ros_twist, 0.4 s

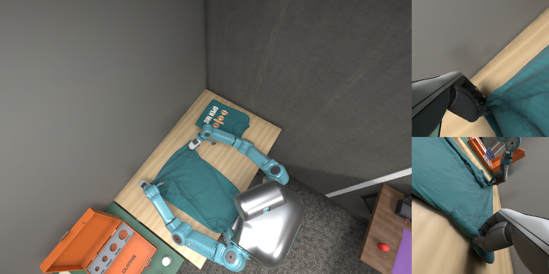R 674 -188 29, 19 -8 -98, 39 92 0, 0, tips 19 46 123, 19 61 123, 4 49 126. L 763 205 28, 0 0 -100, -100 -2 0, 0, tips 15 -33 124, 21 -48 125, 4 -47 125. Base. Camera 279 205 1385, 25 -34 -91, -83 -55 -2

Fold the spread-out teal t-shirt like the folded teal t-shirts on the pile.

right_twist: {linear: {x: 0.000, y: 0.000, z: 0.000}, angular: {x: 0.00, y: 0.00, z: 0.00}}
right_gripper: {position: 0.000}
right_thumb: {thumb_x: 0.000, thumb_y: 0.000, thumb_z: 0.000}
right_index: {index_x: 0.000, index_y: 0.000, index_z: 0.000}
right_middle: {middle_x: 0.000, middle_y: 0.000, middle_z: 0.000}
left_twist: {linear: {x: -0.006, y: 0.027, z: 0.000}, angular: {x: 0.01, y: 0.01, z: 0.03}}
left_gripper: {position: 0.000}
left_thumb: {thumb_x: 0.000, thumb_y: 0.000, thumb_z: 0.000}
left_index: {index_x: 0.000, index_y: 0.000, index_z: 0.000}
left_middle: {middle_x: 0.000, middle_y: 0.000, middle_z: 0.000}
cmd_vel: {linear: {x: 0.000, y: 0.000}, angular: {z: 0.000}}
